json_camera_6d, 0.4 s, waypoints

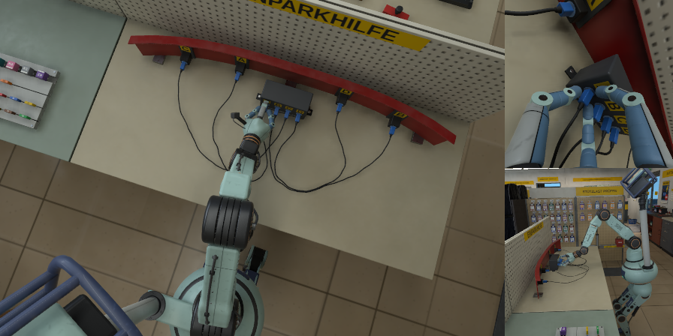R 43 -208 1171, 28 -77 58, 90 0 -44, 26, tips 0 -21 147, 18 10 147, -19 9 147. Base. Camera 1193, 0 -13 -99
{"arm": {"position": [0.043, -0.208, 1.171], "rotation": [-0.336, -0.643, -0.689, 0.898, 0.002, -0.440], "gripper": 0.026, "thumb": [0.000, -0.021, 0.147], "index": [0.018, 0.010, 0.147], "middle": [-0.019, 0.009, 0.147]}, "base": [0.000, 0.000, 0.000]}

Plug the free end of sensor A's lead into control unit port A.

{"arm": {"position": [0.031, -0.172, 1.132], "rotation": [-0.330, -0.638, -0.695, 0.899, 0.012, -0.438], "gripper": 0.083, "thumb": [0.000, -0.050, 0.147], "index": [0.045, 0.026, 0.147], "middle": [-0.050, 0.029, 0.145]}, "base": [0.000, 0.000, -0.001]}
